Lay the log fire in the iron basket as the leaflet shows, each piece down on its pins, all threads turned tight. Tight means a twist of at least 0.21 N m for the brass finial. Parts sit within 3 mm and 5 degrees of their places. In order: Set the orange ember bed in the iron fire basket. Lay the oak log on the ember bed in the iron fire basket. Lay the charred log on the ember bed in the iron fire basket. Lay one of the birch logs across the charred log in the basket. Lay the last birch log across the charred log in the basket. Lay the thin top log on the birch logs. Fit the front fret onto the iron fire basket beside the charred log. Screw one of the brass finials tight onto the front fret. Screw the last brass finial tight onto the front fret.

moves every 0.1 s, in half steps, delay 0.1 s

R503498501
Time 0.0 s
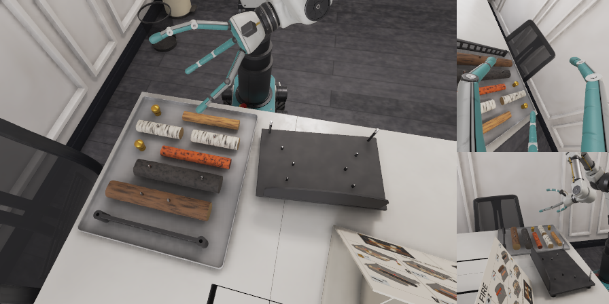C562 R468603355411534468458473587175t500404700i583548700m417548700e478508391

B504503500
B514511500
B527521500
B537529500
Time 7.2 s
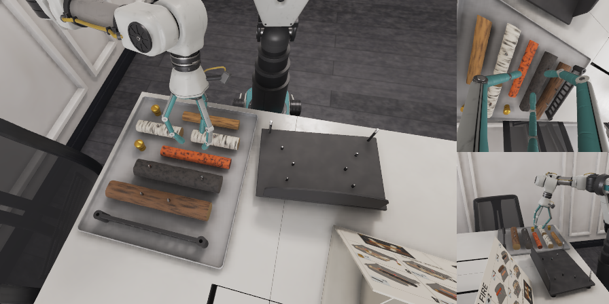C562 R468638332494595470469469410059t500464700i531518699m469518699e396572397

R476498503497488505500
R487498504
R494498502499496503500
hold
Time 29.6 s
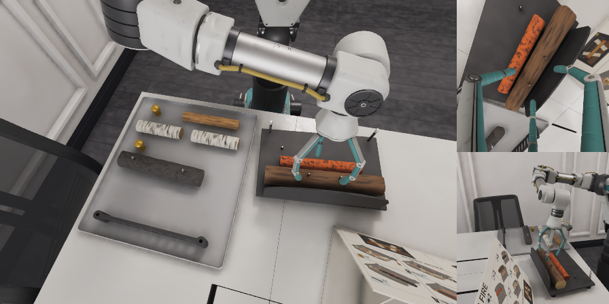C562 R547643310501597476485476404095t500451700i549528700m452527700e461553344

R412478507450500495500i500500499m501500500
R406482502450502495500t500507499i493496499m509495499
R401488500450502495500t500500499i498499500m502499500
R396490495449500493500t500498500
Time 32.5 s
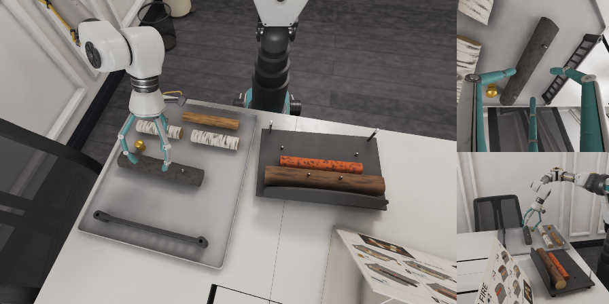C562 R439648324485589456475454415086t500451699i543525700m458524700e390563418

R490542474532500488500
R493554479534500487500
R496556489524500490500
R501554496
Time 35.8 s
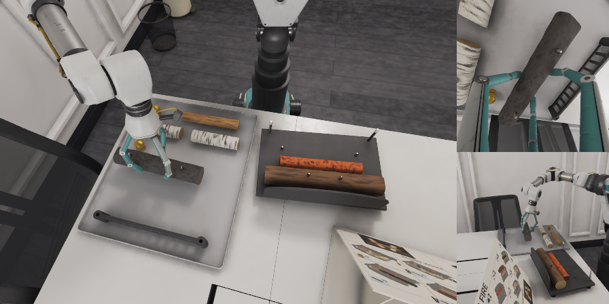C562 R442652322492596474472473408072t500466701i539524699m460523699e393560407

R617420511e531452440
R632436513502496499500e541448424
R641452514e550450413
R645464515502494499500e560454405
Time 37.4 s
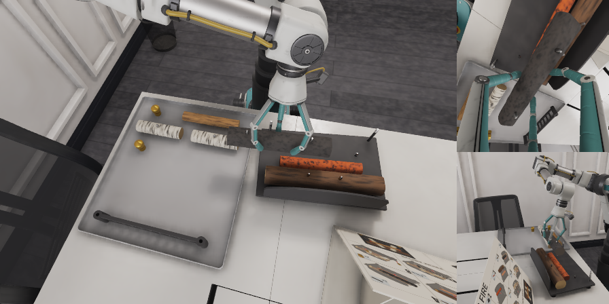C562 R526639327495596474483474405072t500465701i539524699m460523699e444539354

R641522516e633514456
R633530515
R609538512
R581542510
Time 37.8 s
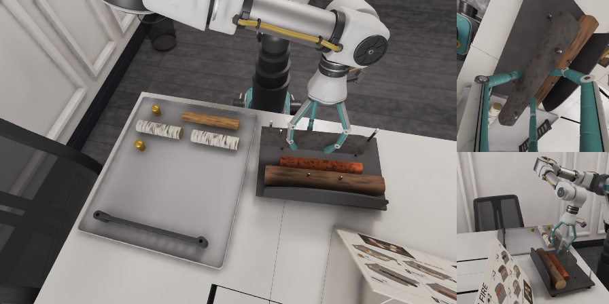C562 R550644329495596474485474405072t500465701i539524699m460523699e470542345

R548538506
R524532503
R509520503
R503510503500498500500
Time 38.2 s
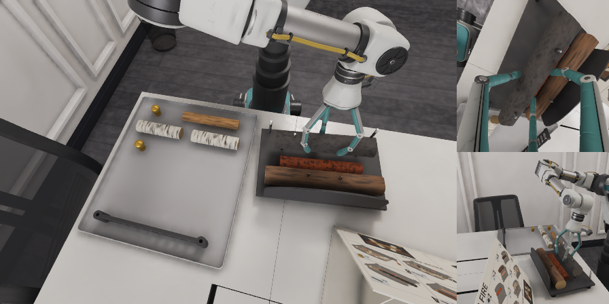C562 R555649330496596474485474405072t500465701i539524699m460523699e476545343

hold
hold
R503496501
R503496501
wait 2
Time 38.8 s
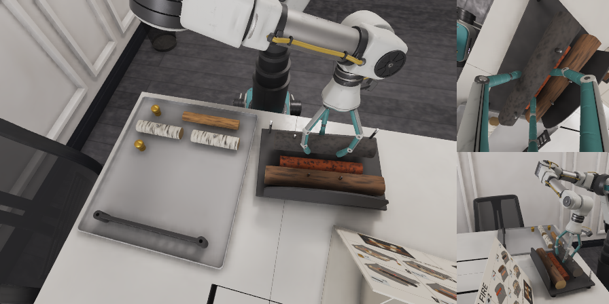C562 R556650330496596474486474405072t500465701i539524699m460523699e477546343

hold
hold
R501498502
R501500502
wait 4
R503504503
R504512505
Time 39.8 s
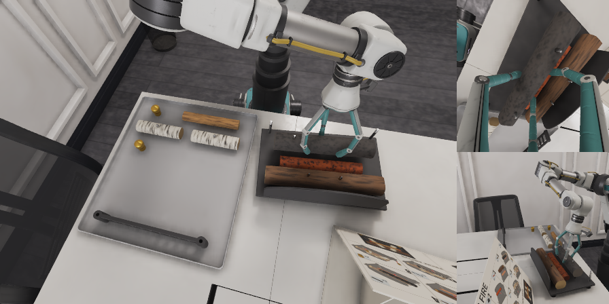C562 R555651330496596474486474405072t500465701i539524699m460523699e477547343

R504520505502500499500
R503522503
R503520503
R503518501
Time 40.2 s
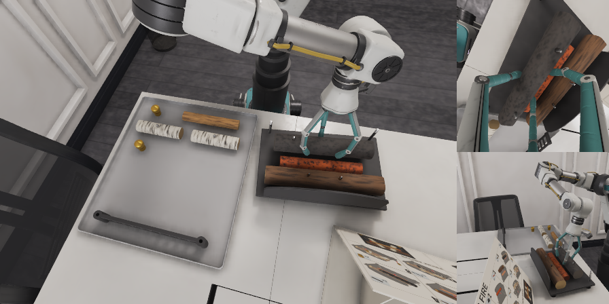C562 R556654330496597475486474404072t500465701i539524699m460523699e477549342

R503516503
R501514502
hold
R501502502
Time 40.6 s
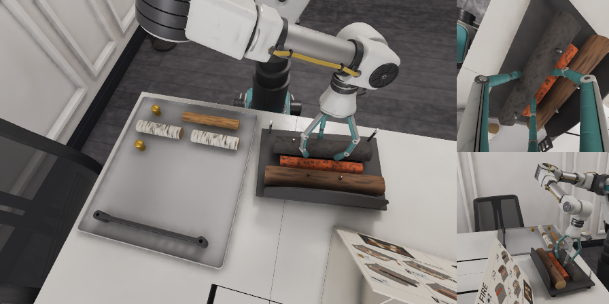C562 R556657330496597475486475404072t500465701i539524699m460523699e478550342

hold
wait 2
Rt500484500i503502500m497502500
Rt500478500i504503500m496503500
Rt500476500i506504500m494504500
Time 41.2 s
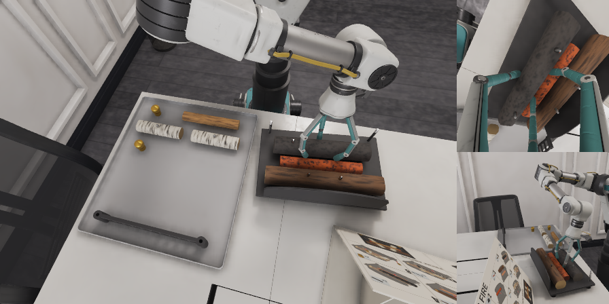C562 R556657330496597475486474404077t500459701i540524699m460524699e478551342

Rt500486499i505503500m495503500
R503500501t500498499i501501500m499500500
R503502501t500503499i498498500m503498500
Ri497498500
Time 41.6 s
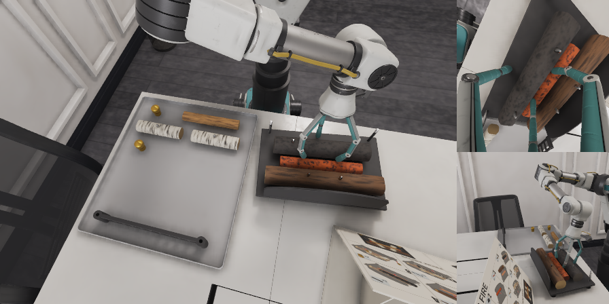C562 R556657330496597475486475404096t500442700i545527699m455527699e478551342

Ri497498500
hold
Rt500500499m501499500
Rt500501499
Rm502499500
Ri498499500m502498500
Rm503498500
R501492502t500504501i498498501m502498501
R501466502498500501500t500510501i496497501m504497501
R497434503496500499500t500512501i496497500
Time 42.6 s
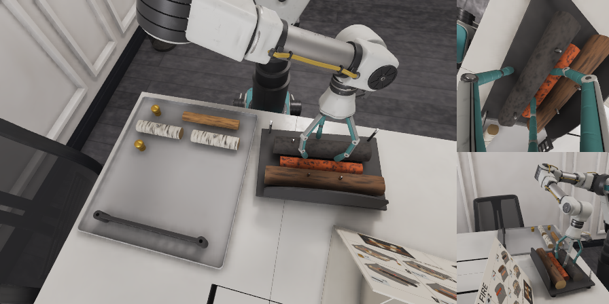C562 R556657330496597475486475404087t500446699i541525699m459525699e478551342

R481406506485498492500t500505500i496497500m504497500
R456394506472496484500i499499500m501499500e415416537
R424406491464494478500t500509499i488492498m512493498e377426548
R397428472459494475500t500502500i499499500m501499500e348446557
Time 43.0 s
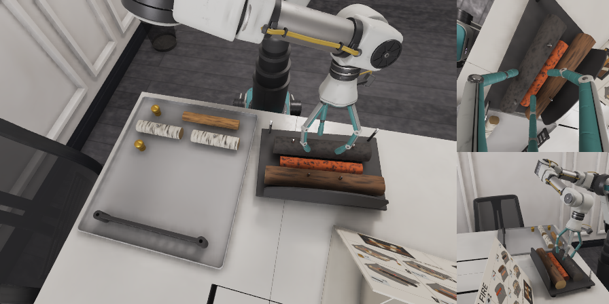C562 R554646330500595469486469406074t500456699i537522700m463522700e472543344

R382458452460496473500t500500501m498501500e329480563
R372480442462496474500t500497501e321510570
R365492459467498477500e319524583
R359498486473500481500
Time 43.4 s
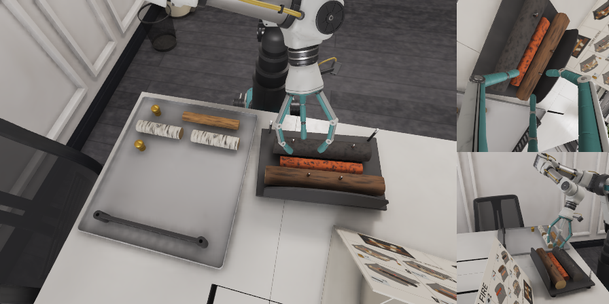C562 R537637322513585449482452414069t500459700i535520700m465520699e447537354

R361500523484502488500
R367500551496506495500
R376500571512508505500e381508615
R383504579525510513500e404500608
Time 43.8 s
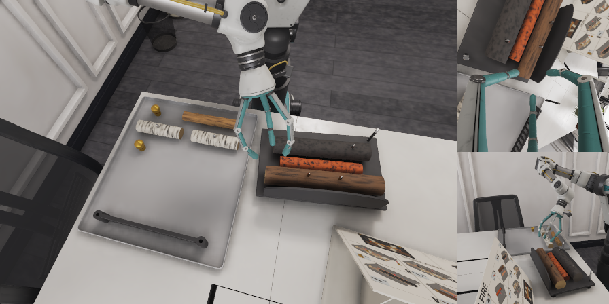C562 R515636322520578440478444420070t500459700i535520700m464521699e421541370

R388506582535512518500e423496600
R389512579542512520500e435500594
R392520570545512523500
R399530559545512523500e460528553
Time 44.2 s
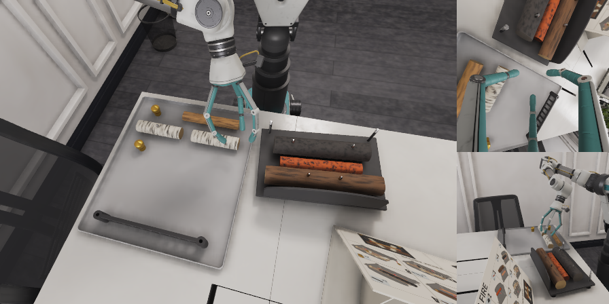C562 R496638335511587452477455414070t500459700i535520700m464521699e408541385

R419544543543510524500e476538516
R443554524540508521500e493542485
R466546513528506514500e505528477
hold
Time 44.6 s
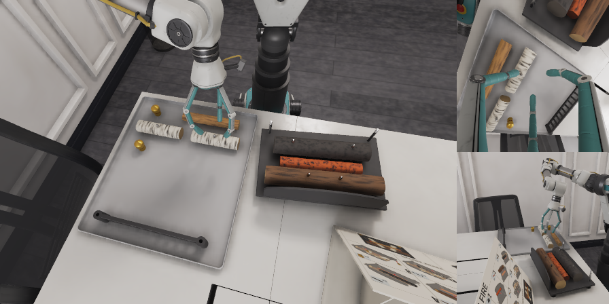C562 R481645344498596473476473407070t500459700i535520700m464521699e404545390

R495510504506502505500
hold
hold
hold
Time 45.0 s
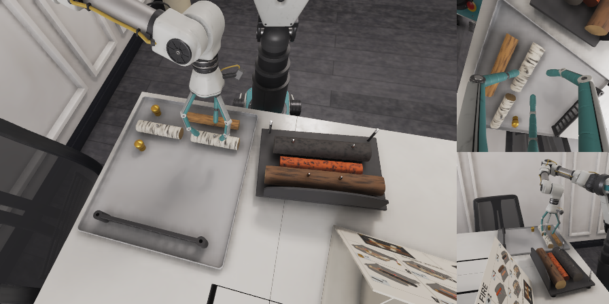C562 R479648345494598479475479406070t500459700i535520700m464521699e405546387

hold
R505526503
R505552503
R505576503
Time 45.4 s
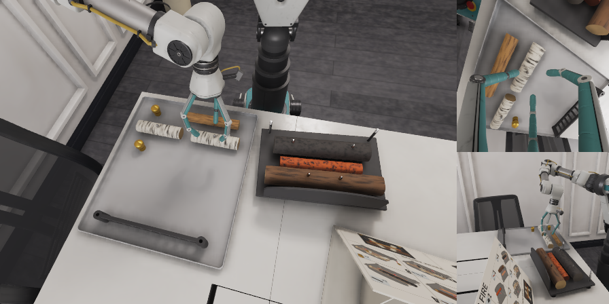C562 R479650345494598480475479406070t500459700i535520700m464521699e405547387

R503578503500498500500e495560483
R503566503e496556487
R501550504e496546493
R501530502500500500500e494528500
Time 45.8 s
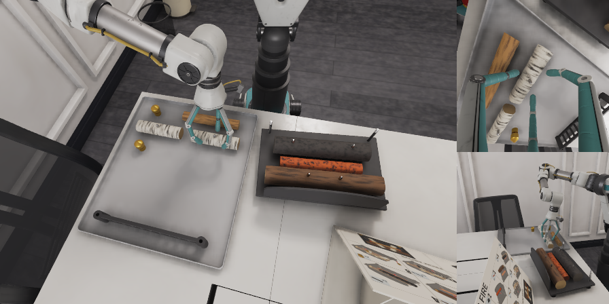C562 R479663345495598480476479405070t500459700i535520700m464521699e406555382

R503514501e496514501
hold
hold
hold
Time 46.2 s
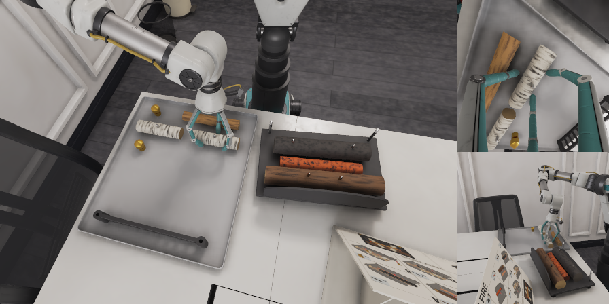C562 R479665345495598480476479405070t500459700i535520700m464521699e406557382

hold
Rt500515500i495497500m505497500
Rt500518500
Rt500515499
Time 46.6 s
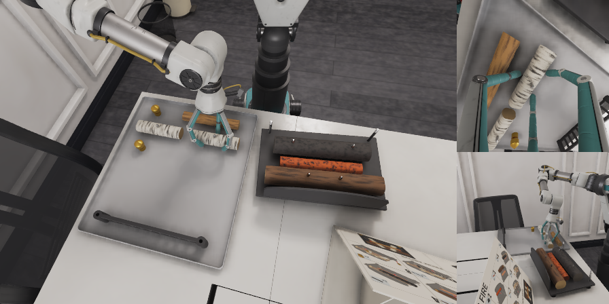C562 R479665345495598480476479405060t500468700i533519700m467519699e406557382

Rt500515498m502498500
Rt500519496i496495499m504495499
Rt500523495i495492499m505491500
R503498501t500524494i494486498m506486499
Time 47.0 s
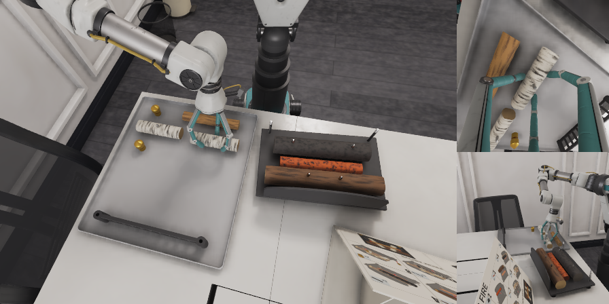C562 R479665345495598480476479405056t500476700i532523700m468523700e406557382

Rt500524493i494481497m507481498
Rt500524492i493476496m509477496
hold
hold
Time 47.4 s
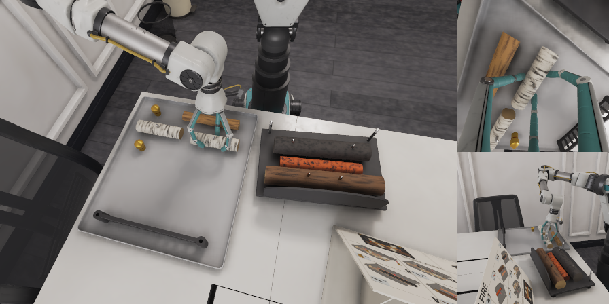C562 R479665345494598480476479405055t500475701i532521700m469521700e406557382

hold
R503482501
R504462501
R512432498500498500500
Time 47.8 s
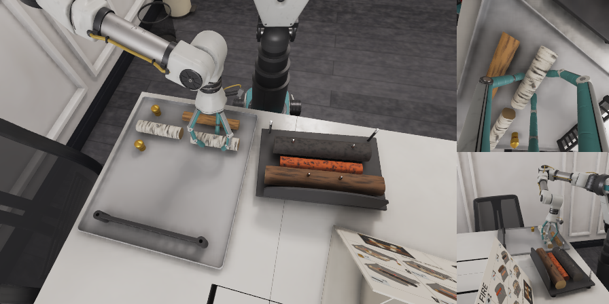C562 R479663345494598480476479405055t500474701i533519700m469520700e406556382

R525410494500494500500
R550398486500486500500
R576398480500476500500e539442471
R600412472500466500500
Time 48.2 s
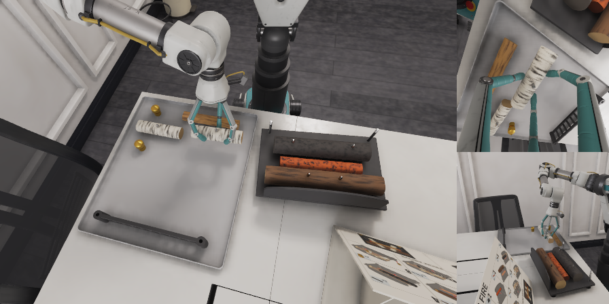C562 R483651344496598480480479404055t500474701i532519700m469520700e406552383

R614430468500458500500
R616448467500454500500
R612464469500450500500
R604476471500450500500e560488445
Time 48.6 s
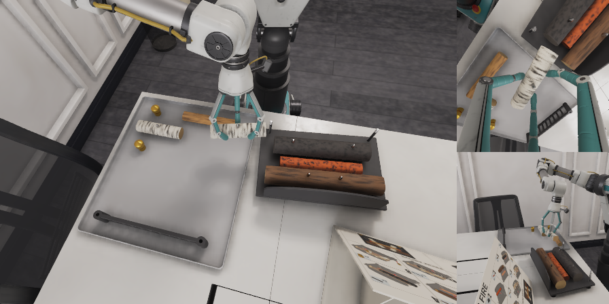C562 R500641339500598479501479402055t500474701i533519700m469520700e417543373

R597484474499450498500e558496452
R593488475499450498500e551502456
R587492477499448498500e546510460
R584494475500448500500e548514460
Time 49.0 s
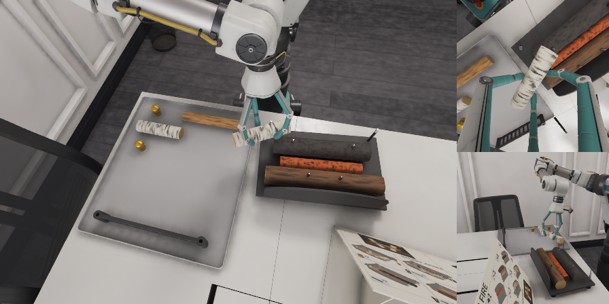C562 R517638333506598481530480407055t500474701i533519700m469520700e429542362

R586496475500448500500e552510460
R586498475500450500500
R590498473499450498500
R596496472499450498500
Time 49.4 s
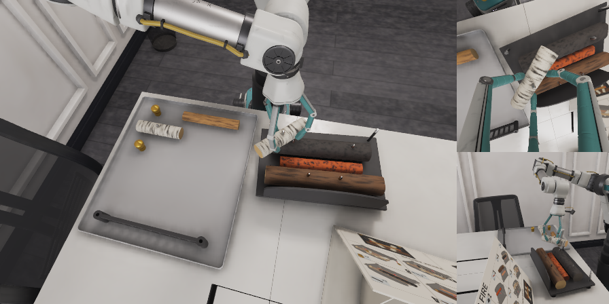C562 R530638329511598483554480418055t500474701i533519700m469520700e438543356

R604498469499450498500
R617498465499450498500
R628500461500452500500e601524453
R633502462498458501500
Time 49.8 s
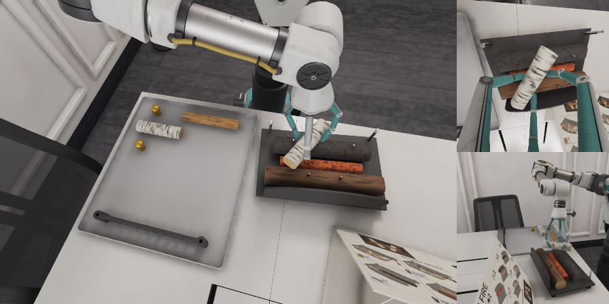C562 R545638325515598487572480433055t500473701i533519700m469520700e447546350

R631504463497464499500
R612504469497474499500
R589506476
R560508485499492498500
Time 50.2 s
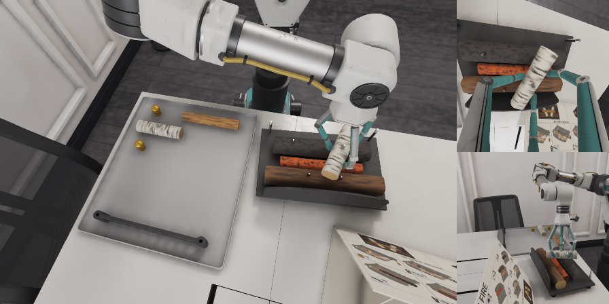C562 R565639318517598490583480449055t500474701i533519700m469520700e467551343

R537510492
R518510496
hold
hold
